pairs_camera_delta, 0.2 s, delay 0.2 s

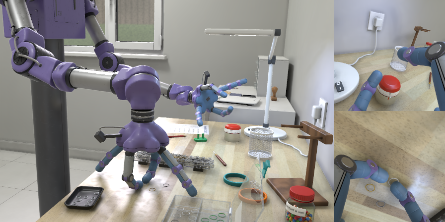R -65 199 887, -2 97 22, 48 -19 86, 12, tips 0 -16 163, 146 0 157, 0 16 163, -146 0 157. L 239 -37 1330, 58 13 -80, -43 -78 -44, 45, tips 0 32 179, 146 0 158, 0 -32 179, -146 0 157. Camera 1130, 2 -98 -22

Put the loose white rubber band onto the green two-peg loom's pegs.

R: position x=+0 y=+3 z=+1 rotation rx=+0.0 ry=+0.0 rz=+0.1 grip=-8 thumb thumb_x=+0 thumb_y=+6 thumb_z=+0 index index_x=+1 index_y=+0 index_z=+1 middle middle_x=-1 middle_y=-1 middle_z=+0 ring ring_x=-1 ring_y=+0 ring_z=+1 | L: position x=+0 y=+0 z=+0 grip=+1 thumb thumb_x=+0 thumb_y=+0 thumb_z=+0 index index_x=+0 index_y=+0 index_z=+0 middle middle_x=+0 middle_y=+0 middle_z=+0 ring ring_x=+0 ring_y=+0 ring_z=+0
